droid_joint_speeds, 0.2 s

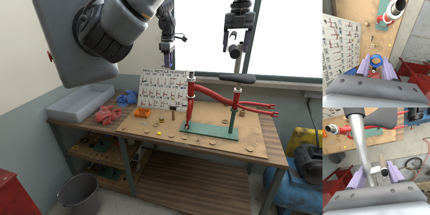R joints 138 30 -131 96 -73 38 -73, 515 -240 539, 0 0 -100, 64 -77 1, 61. L joints 117 27 -114 112 -71 18 -58, 444 124 411, 0 0 -100, -77 -64 0, 35. Torso joints 521. Base. Camera -79 -694 698, 42 75 -50, 85 -52 -6

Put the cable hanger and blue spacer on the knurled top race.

[-0.01, 0.00, 0.00, 0.00, 0.01, -0.01, 0.01, 0.46, 0.14, -0.66, -0.08, -0.63, 0.16, 0.37, 0.09, 1.00, 0.006, 0.000, 0.000, 0.00]
